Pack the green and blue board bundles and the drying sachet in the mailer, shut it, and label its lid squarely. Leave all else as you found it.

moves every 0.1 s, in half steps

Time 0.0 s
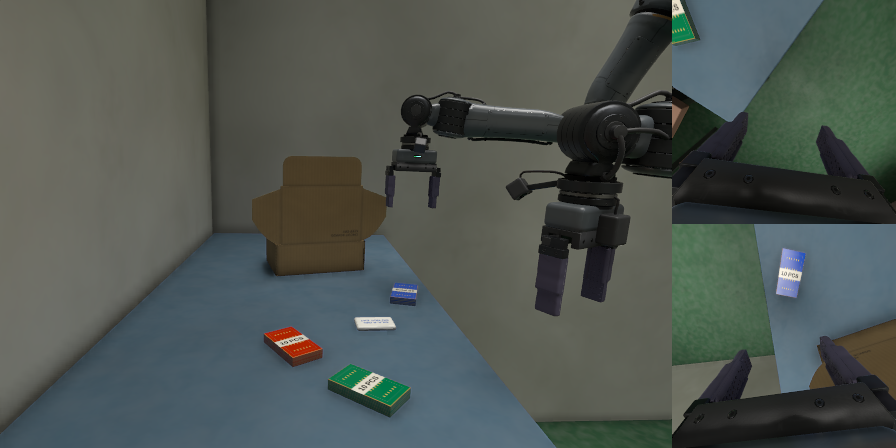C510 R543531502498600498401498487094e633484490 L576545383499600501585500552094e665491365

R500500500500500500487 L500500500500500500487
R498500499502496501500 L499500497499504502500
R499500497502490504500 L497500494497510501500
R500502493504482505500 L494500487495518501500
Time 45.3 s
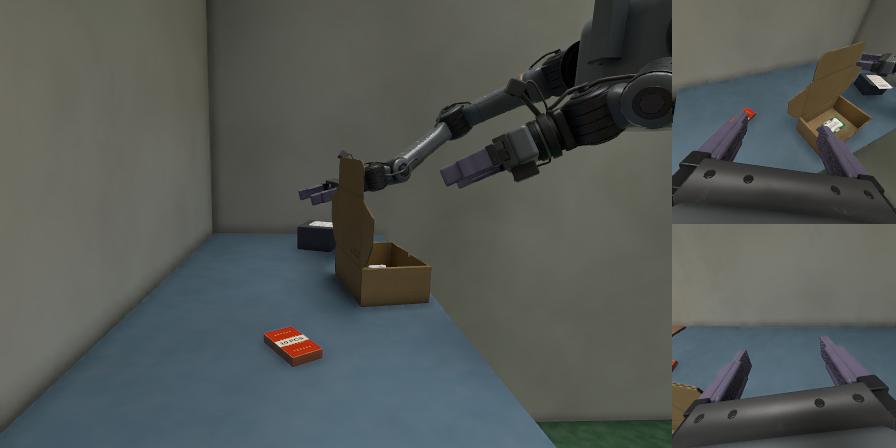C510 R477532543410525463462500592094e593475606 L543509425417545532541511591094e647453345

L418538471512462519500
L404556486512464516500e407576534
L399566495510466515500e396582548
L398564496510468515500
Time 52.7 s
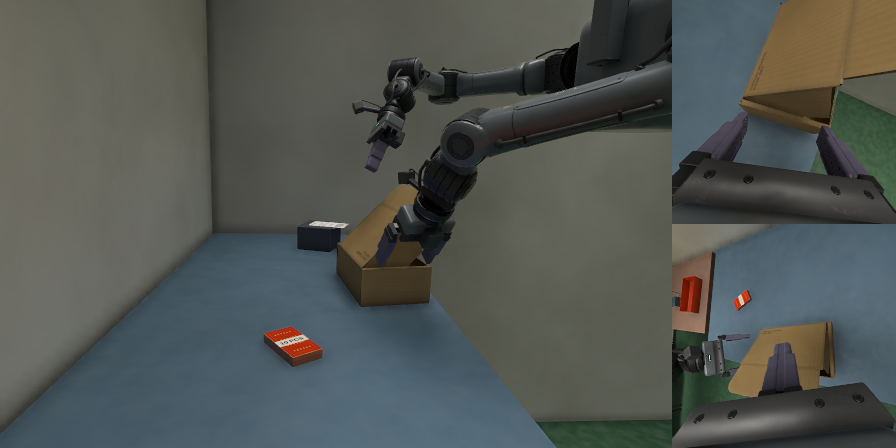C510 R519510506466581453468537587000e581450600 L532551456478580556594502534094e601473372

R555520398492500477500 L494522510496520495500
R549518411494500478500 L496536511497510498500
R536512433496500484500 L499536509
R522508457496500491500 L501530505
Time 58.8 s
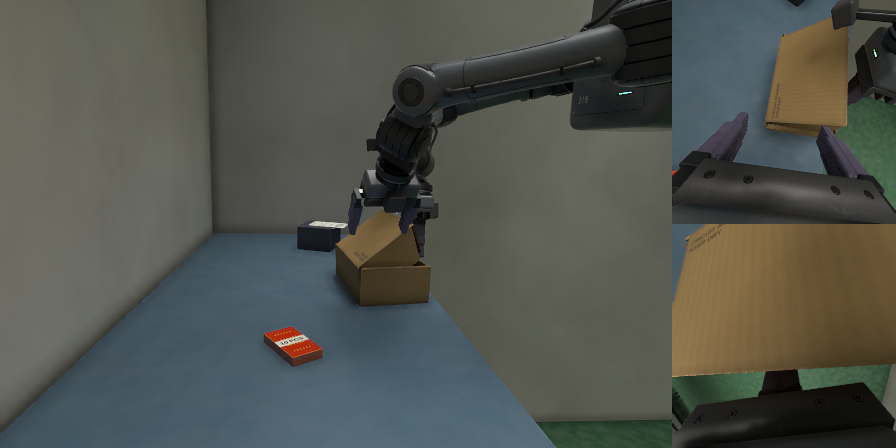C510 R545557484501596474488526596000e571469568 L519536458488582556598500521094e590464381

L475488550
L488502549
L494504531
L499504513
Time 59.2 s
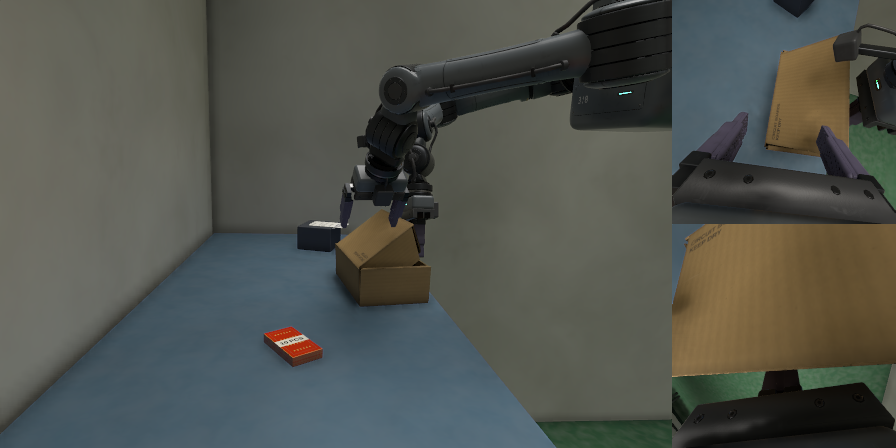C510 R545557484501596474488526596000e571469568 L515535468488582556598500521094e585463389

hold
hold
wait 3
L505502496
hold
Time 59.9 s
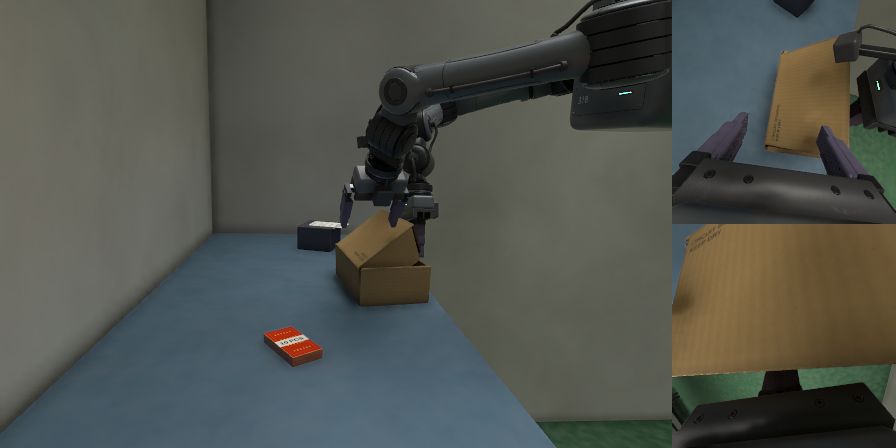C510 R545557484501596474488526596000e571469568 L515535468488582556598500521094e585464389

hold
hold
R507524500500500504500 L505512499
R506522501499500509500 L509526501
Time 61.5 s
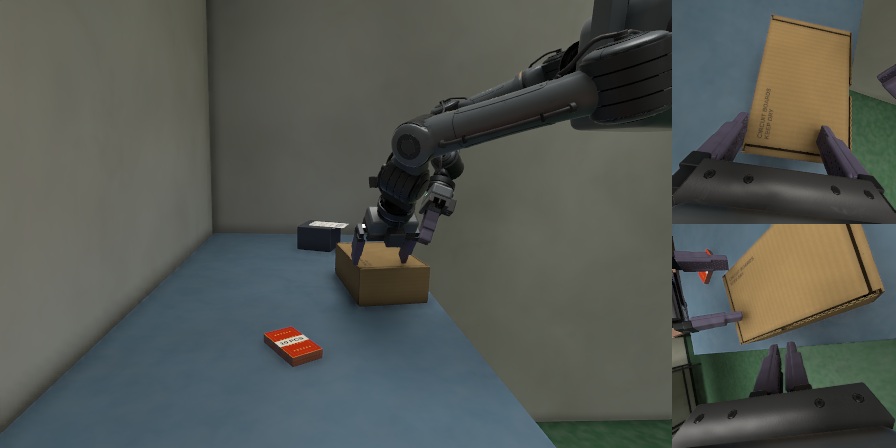C510 R549551498465581453496549587018e587473600 L521555469487582556598501521094e588474390

R468506595472552516500
R469506598472554516500 L504514500
R469504602474556517500 L503500499
R466504603474556517500e566508543 L500482500499498497460
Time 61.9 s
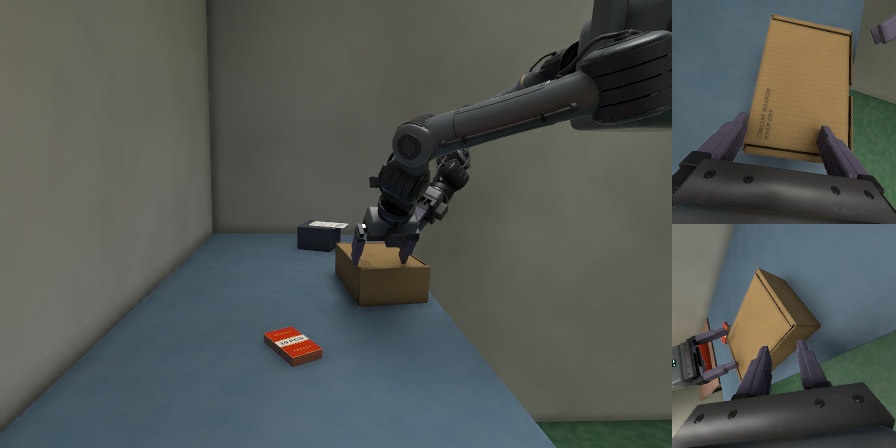C510 R543552520436566459523567571036e606476617 L521554469487582556598501521094e588474389

R464502602471556518500e551510527 L497464498501490498460
R458500600473556519500 L497460494501480498460
R455502598474554517500 L504474493499472497500
R451502596474554517500 L507486495500466500500
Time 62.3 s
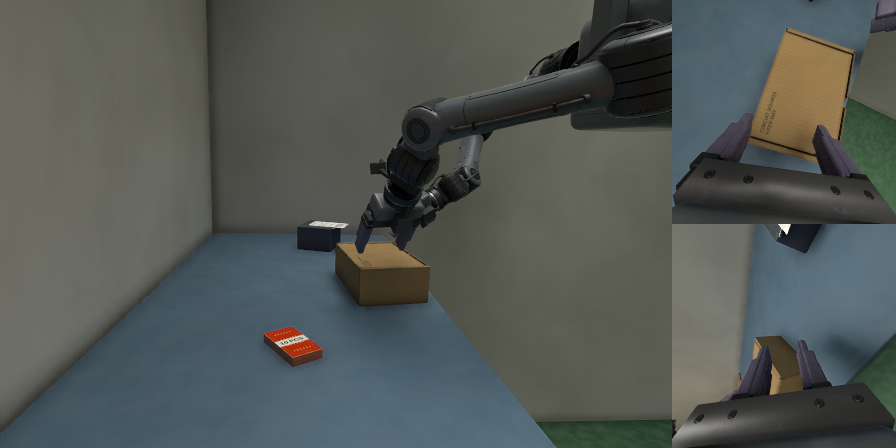C510 R535552543416549479537582543036e616479621 L521548468479582553593500537076e590472385

R448500597473556519500 L506490497502464501460
R449500595473556519500 L507490495500464500469
R452500590474552517500e493530480 L506490494500466500500
R456500583477548516500 L507492495500466500500
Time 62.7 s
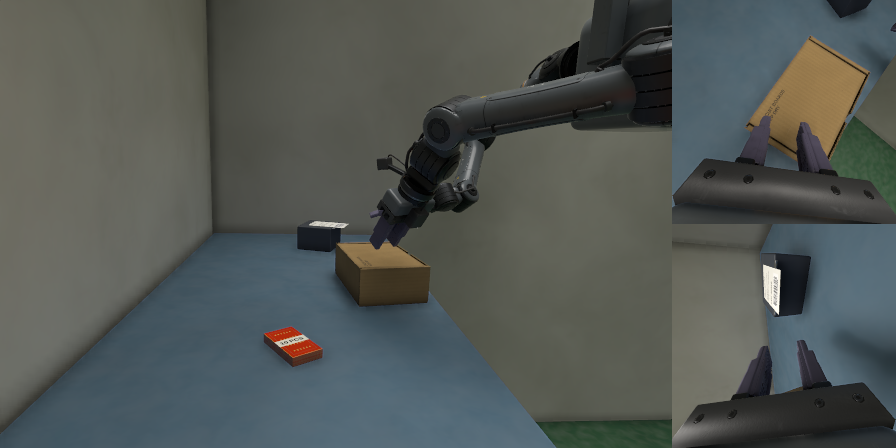C510 R525552565407536507536592511036e617485619 L523545467465582546579500561038e595475380

R462500570480540514500 L507492495500464500500
R472502553483532509500 L507490492500464500500
R481502537489524507500 L508494493500466500500
R486500524493516505500 L508492493500466500500
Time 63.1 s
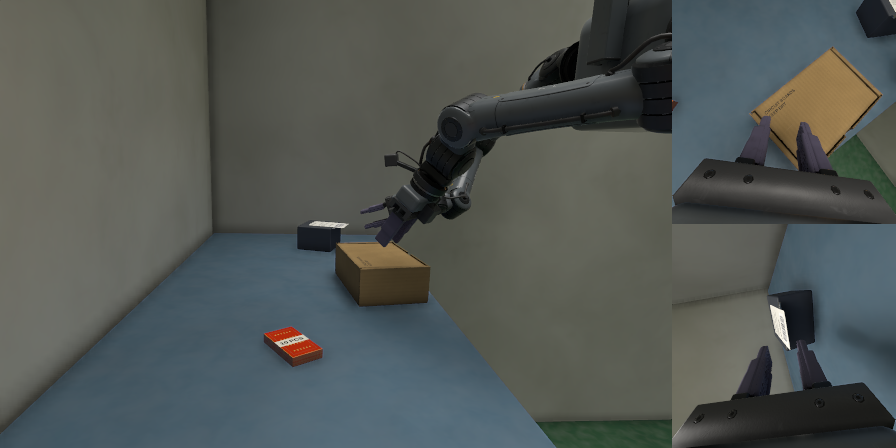C510 R520552575408531523531595494036e616489615 L524544466455582536562500578038e597476378

R494502510 L508492493500466500500
L507494495500470500500
L506496497500478500500
L505496496498484499500
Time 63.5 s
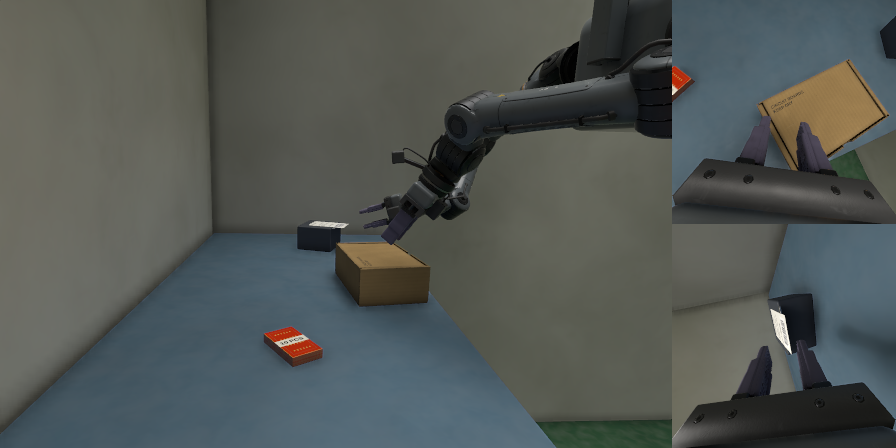C510 R519552577408531525530595492036e616490615 L526542464448582525542500591038e597478379

hold
L500500500
hold
R500500500
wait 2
R498500499 L499500502
R497500498
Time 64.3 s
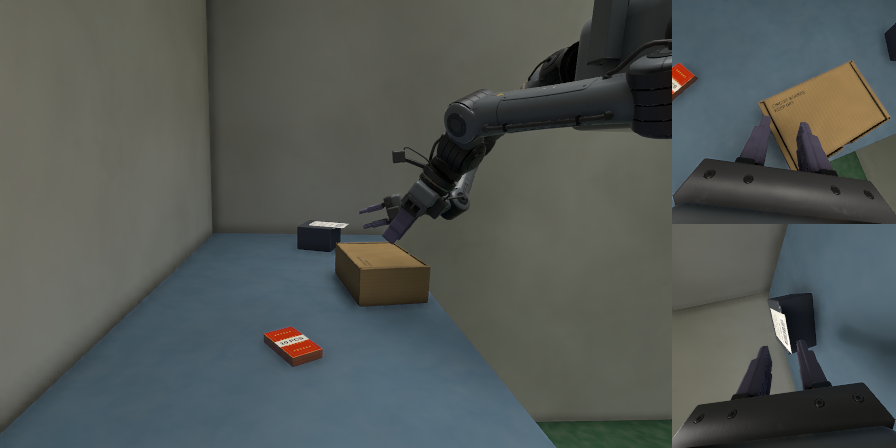C510 R519552577408531525530595492036e616490615 L526542464447582523541500591038e597478380

L497500501
hold
hold
hold
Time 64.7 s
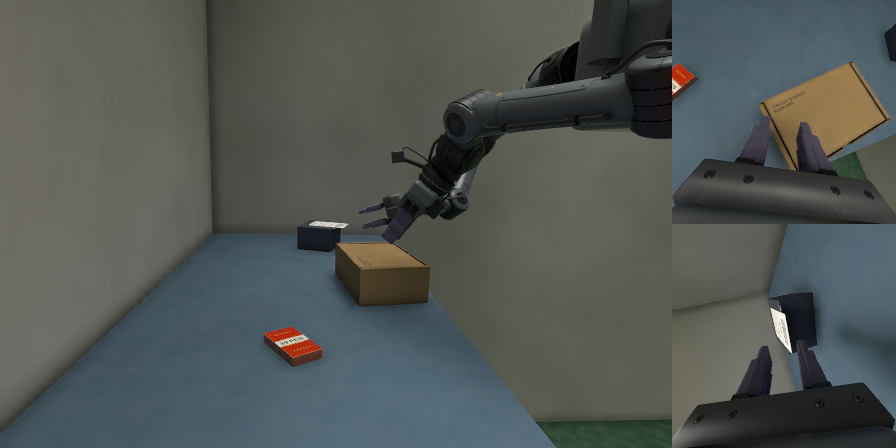C510 R519552577408531525530595492036e616490615 L526542464447582523541500591038e596478380

R485506505
R470510508
R457512510
R452514511 L500500500
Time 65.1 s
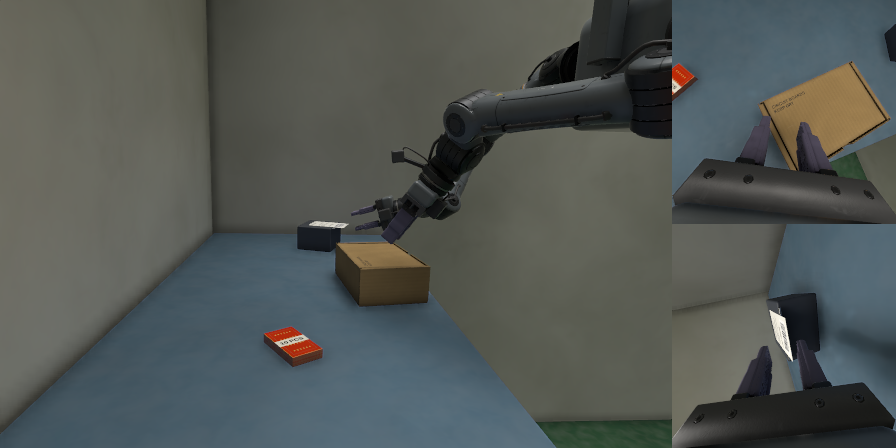C510 R512555579408531525530595492036e614491613 L526542464447582523541500591038e596478380

R457514510
R464512509500500500464
R470510508
R475510507e485500489
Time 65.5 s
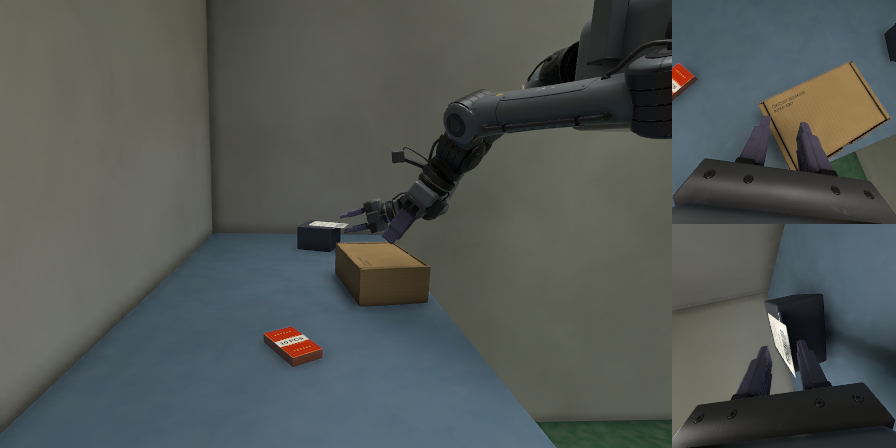C510 R504557581408531525529595492036e611492610 L526542464447582523541500591038e596478380

R486506504
hold
hold
hold
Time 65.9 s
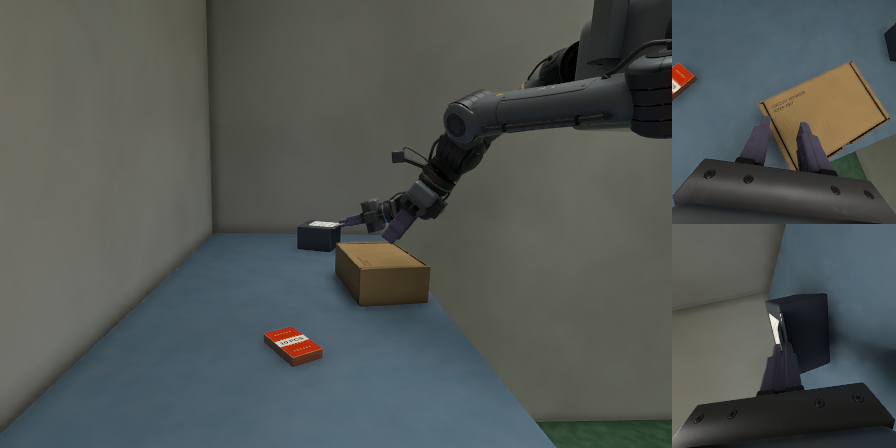C510 R503557581408530525529595492000e610492610 L526542464447582523541500591038e596478380

hold
hold
R504488498
R506468497
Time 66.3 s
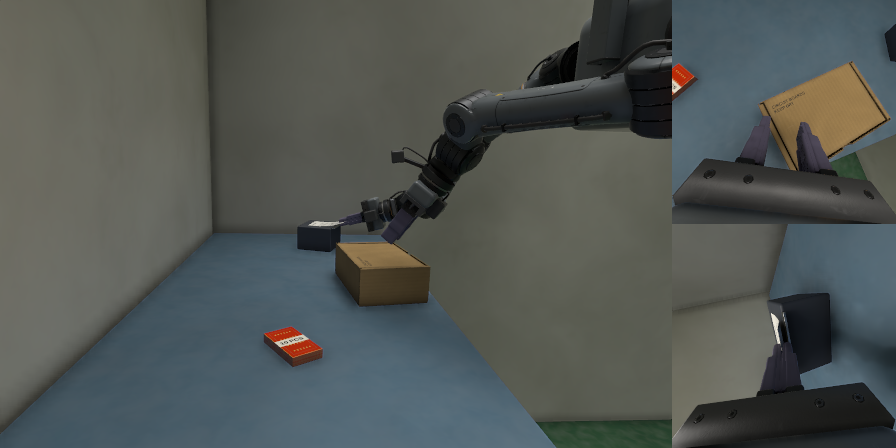C510 R503554581408530525529595492000e610491610 L526542464447582523541500591038e596478380

R514446496
R520436493501498498500
R520438477500488500500
R518448457500474500500
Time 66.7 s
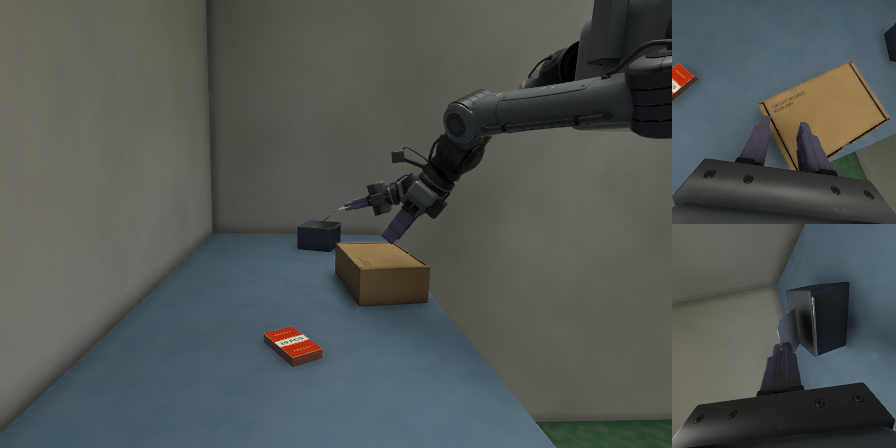C510 R507542577407531519530595494000e613484617 L526542464447582523541500591038e597478380

R512466440500460500500
R508482431500452500500
R505490427500450500500
R506490425500448500500e497472512
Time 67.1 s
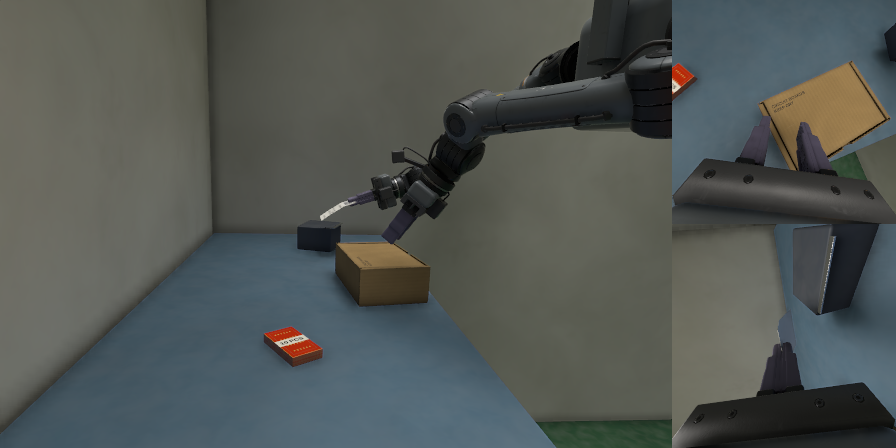C510 R508537562406531486530595505000e616478622 L526542464448582523541500591038e596478380

R509492424500448500500
R510492427498448499500
R512496428498448499500
R512498428500448500500
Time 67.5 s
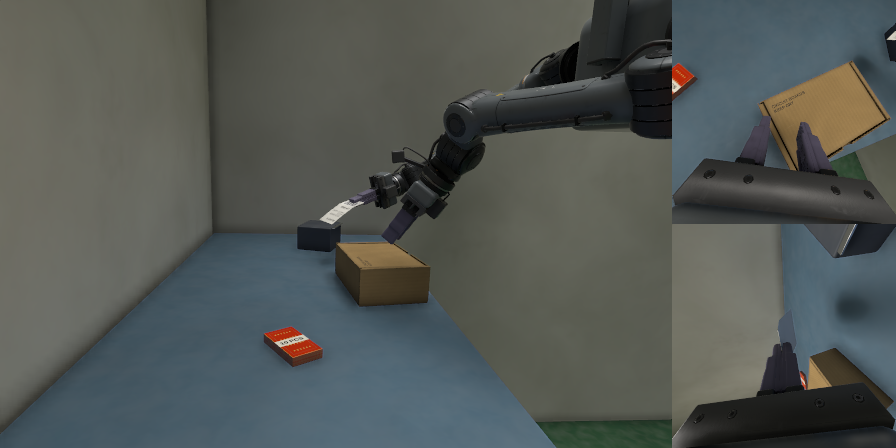C510 R510536545419531451526595516000e615474623 L526542464447582523541500591038e596478380

R514500427500448500500
R515498426500448500500
R518500429500448500500
R517500431501450498500e454496471
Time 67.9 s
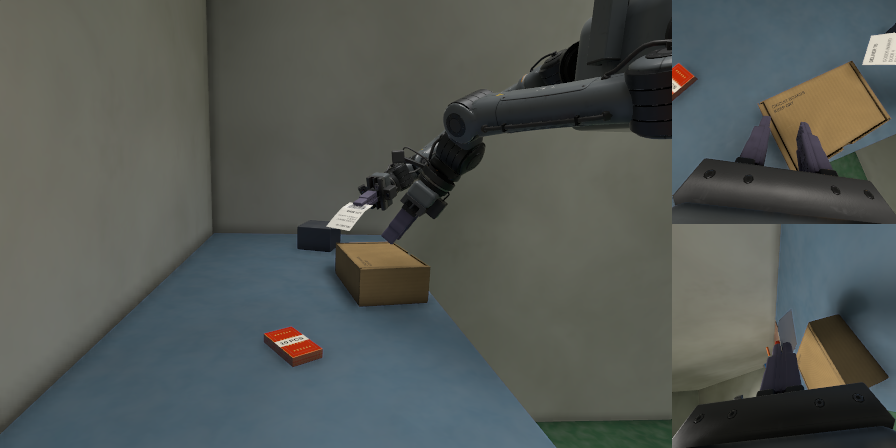C510 R514536529444531423518595525000e608474620 L526542464447582523541500591038e596478380

R517500431501450498500e448492465
R517500431500448500500
R519502435500448500500
R521502436500450500500
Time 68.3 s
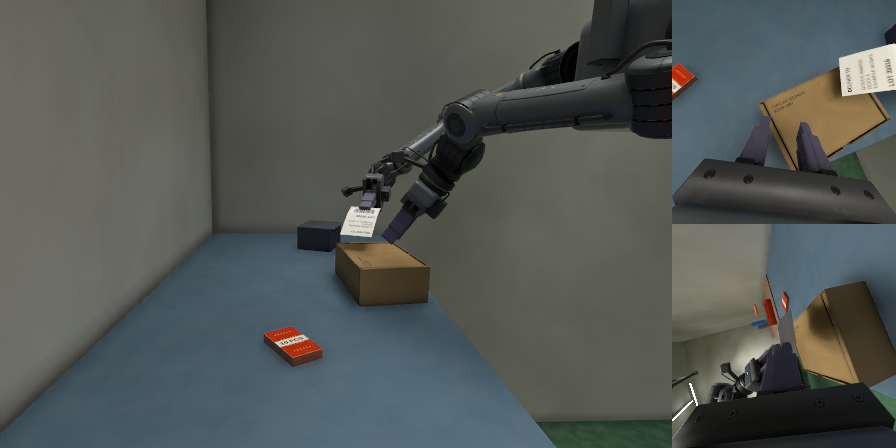C510 R517536515477531408507595530000e596473611 L526542464447582523541500591038e596478380

R521500436500450500500
R519500439500450500500
R515498446500456500500
R513500457501464498500
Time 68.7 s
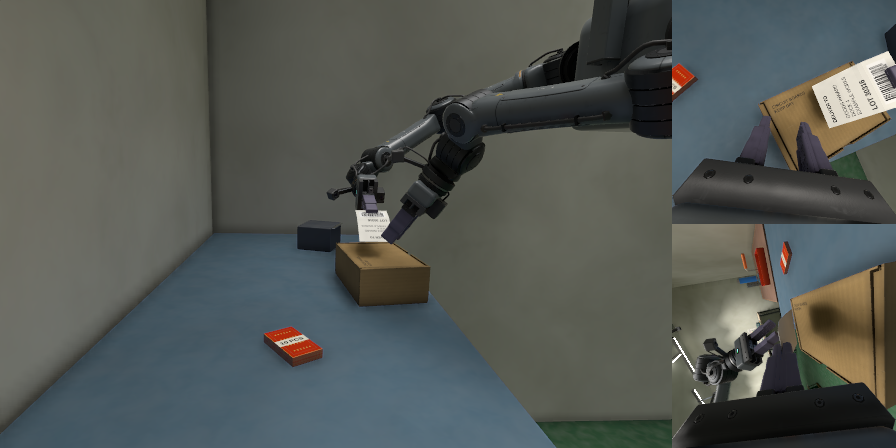C510 R521536502510531405496595530000e582471595 L526542464447582523541500591038e596478380

R511502469501474498500
R507500481500484500500
R505500491
hold
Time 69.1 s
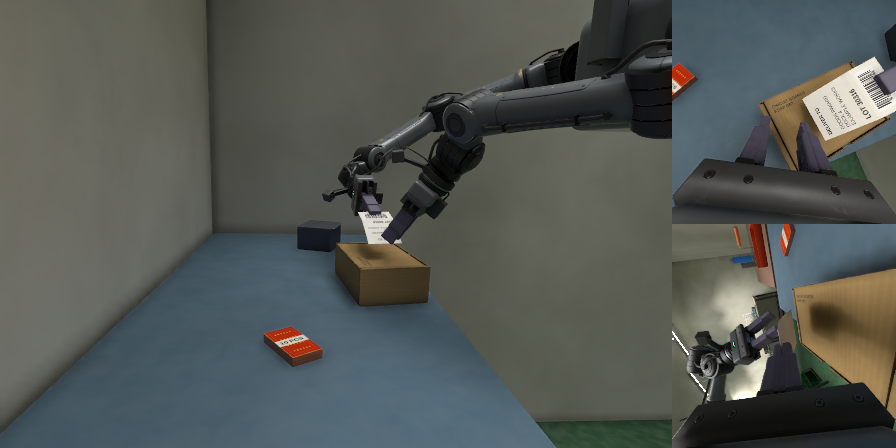C510 R522536498520531407494595530000e577470586 L526542464447582523541500591038e596478380

hold
hold
R500516496500498500500
R502532492
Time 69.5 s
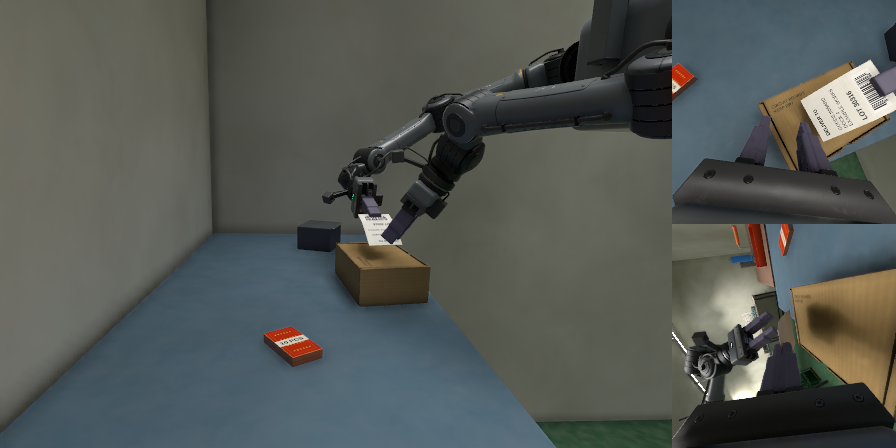C510 R522538498521531407493595530000e577471585 L526542464447582523541500591038e596478380

R506536490
R505534491 L501502503
R502532497503500499500 L497508512497500501500
R498528503506500501500 L493514524496500502500
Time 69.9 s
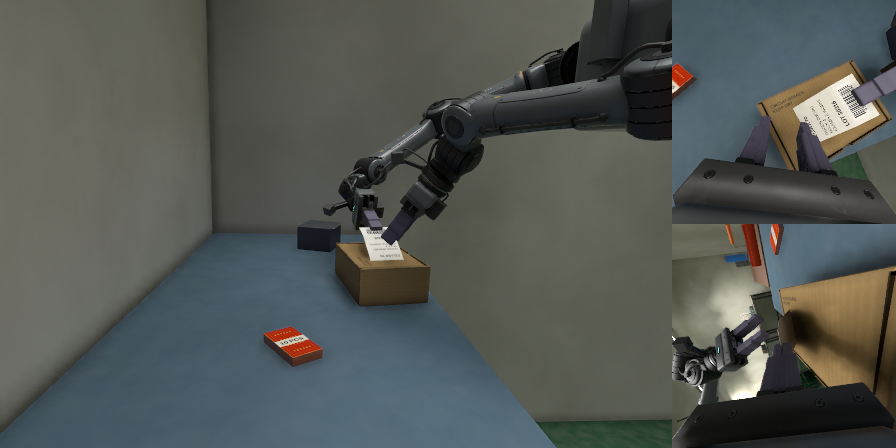C510 R523546496521532408494595531000e577475581 L526543466447582522541501591038e596478381

R497528510511500504500 L491520536494500503500
R497528512516500505500 L490528541492500502500
R498528511516500505500 L490528538494500503500
R498522508512500503500 L492526530494500503500
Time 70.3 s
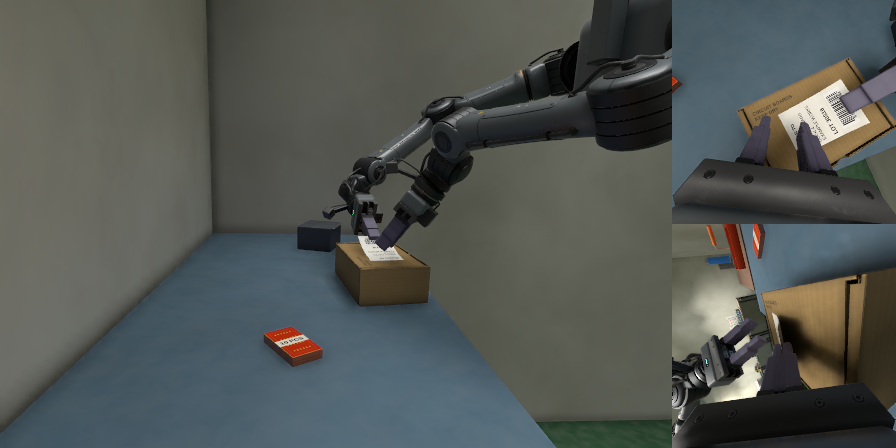C510 R522552499520542412491591541000e576474579 L524549474445582518540507591038e592482390

R499514502 L496526519
R500504500502500501500 L497528510
L499526502
R500500500500500500512 L500520500
